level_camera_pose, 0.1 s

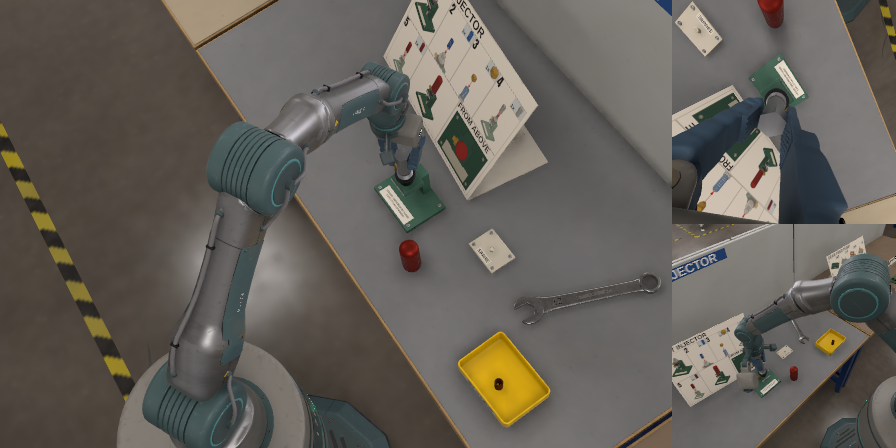R -117 1499 818, 1 100 0, -94 0 35, 26. Base. Camera 1680, -14 90 41, 99 16 0
R471875455501600500406500535026 B500500500

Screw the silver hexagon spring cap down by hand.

R472875456501600501434500575018
